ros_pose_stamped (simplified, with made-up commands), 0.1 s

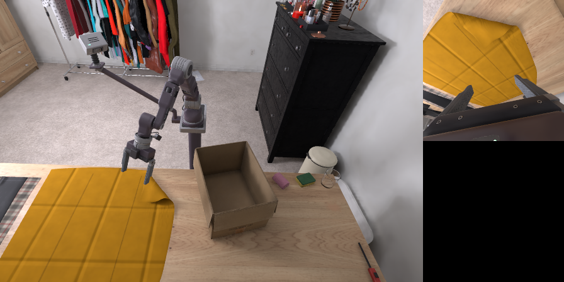R 545 -219 271, 35 -27 -90, 45 89 -9, 110. Camera 1119 80 1038, -72 2 -69, -1 100 4
pose: {position: {x: 0.5445, y: -0.2186, z: 0.2712}, orientation: {x: 0.215, y: 0.950, z: -0.093, w: 0.207}}
gripper: {position: 0.1100}

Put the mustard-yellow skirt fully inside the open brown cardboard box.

pose: {position: {x: 0.5755, y: -0.2667, z: 0.2458}, orientation: {x: 0.241, y: 0.934, z: -0.102, w: 0.243}}
